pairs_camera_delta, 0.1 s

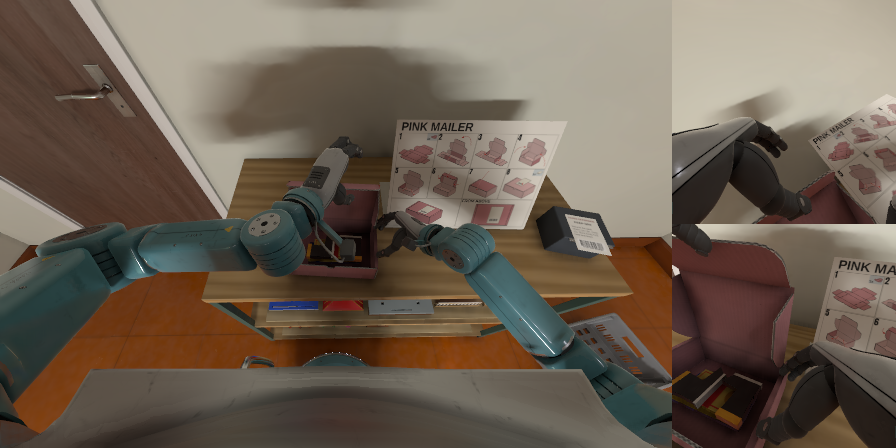R 114 39 596, -55 45 70, 7 -82 57, 68, tips 15 4 124, 22 87 126, 4 89 125. L 32 -94 453, 44 -10 89, -12 98 17, 69, tips 15 -5 124, 21 -89 125, 4 -89 126. Base. Head 0 56. Camera 1357, 0 -56 -83

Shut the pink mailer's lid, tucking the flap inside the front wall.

R: position x=+0 y=+6 z=+7 rotation rx=-1.7 ry=+0.3 rz=-0.4 grip=+4 thumb thumb_x=+0 thumb_y=+0 thumb_z=+0 index index_x=-2 index_y=+6 index_z=+0 middle middle_x=+0 middle_y=+0 middle_z=+0 | L: position x=+0 y=-12 z=+2 rotation rx=-9.5 ry=+3.3 rz=+1.4 grip=+1 thumb thumb_x=+0 thumb_y=+0 thumb_z=+0 index index_x=+0 index_y=+0 index_z=+0 middle middle_x=+0 middle_y=+0 middle_z=+0 | base forward=+0 left=+0 turn_left=+0.0 | head pan=+0.1 tilt=-0.1
